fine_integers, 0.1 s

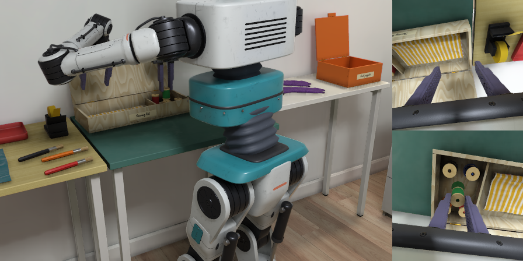R 594 -144 97, 9 -2 -100, 17 98 0, 30. L 584 185 180, 49 -8 -87, 17 98 0, 78. Base. Camera -813 889 580, 71 -60 -36, -65 -76 -2
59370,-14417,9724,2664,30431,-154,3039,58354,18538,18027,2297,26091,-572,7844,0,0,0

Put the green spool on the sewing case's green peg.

59368,-14418,9323,2660,30415,-143,2064,58355,18532,18025,2297,26090,-572,7844,-1,-1,0
